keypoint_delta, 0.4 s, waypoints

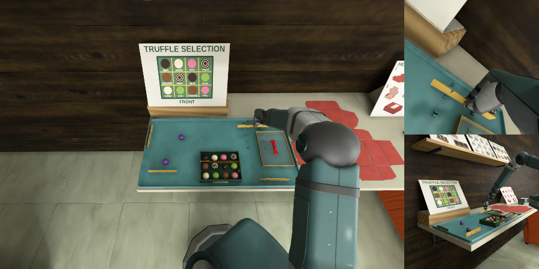R 283 745 529, 0 100 1, 15 -1 99, 0, tips 15 38 124, 17 50 125, 6 43 70. Base. Head 55 58. Camera 797, 0 85 53, 100 0 0

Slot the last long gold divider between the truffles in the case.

R490468450497501506498500506t502512496i501495497m500500495 B500500500 E499500
